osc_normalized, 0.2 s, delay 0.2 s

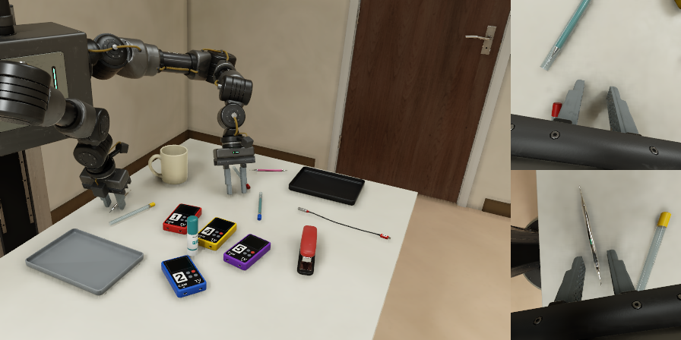R 272 130 15, -19 33 -93, 87 50 0, 31. L 438 424 15, 37 -22 -91, -51 -86 0, 31. Base. Camera 1269 -475 684, -58 68 -44, 74 67 6

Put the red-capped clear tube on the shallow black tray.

[0.000, 0.000, 0.000, 0.000, 0.000, 0.000, 0.44, -0.028, 0.115, 0.074, -0.002, -0.002, 0.041, 0.43, 0.000, 0.000, 0.000]
